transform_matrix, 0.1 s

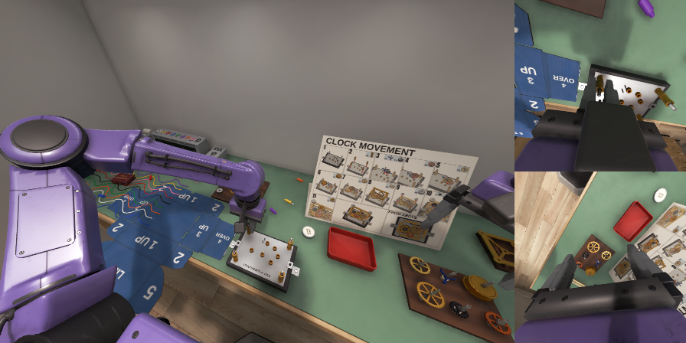R 370 -246 273, 0 0 -100, 69 72 0, 94. L 406 156 62, 0 1 -100, 0 -100 -1, 18. Base. Head 20 40. Camera 130 29 548, 72 26 -65, 34 -94 0
right matrix: -0.722 0.692 0.001 0.370 0.692 0.722 0.000 -0.246 -0.001 0.001 -1.000 0.273; gripper: 0.094
left matrix: 1.000 -0.001 -0.004 0.406 -0.001 -1.000 0.007 0.156 -0.004 -0.007 -1.000 0.062; gripper: 0.018
base: 0.000 0.000 0.000
head: 0.346 0.705

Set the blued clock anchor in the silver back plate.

left matrix: 1.000 -0.002 -0.003 0.406 -0.002 -1.000 0.007 0.156 -0.003 -0.007 -1.000 0.064
